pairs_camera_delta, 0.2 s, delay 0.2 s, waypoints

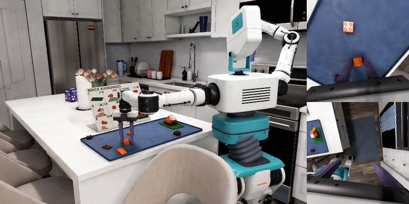R 596 -277 1640, 2 98 22, 94 -9 32, 128. L -146 211 1372, 2 98 22, 99 1 -16, 44. Base. Camera 527, -2 -98 -22

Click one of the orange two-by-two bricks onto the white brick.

R: position x=+0 y=+0 z=+0 | L: position x=+2 y=-4 z=+1 rotation rx=+0.0 ry=+0.0 rz=-0.2 grip=-44 | base forward=+0 left=+0 turn_left=+0.0
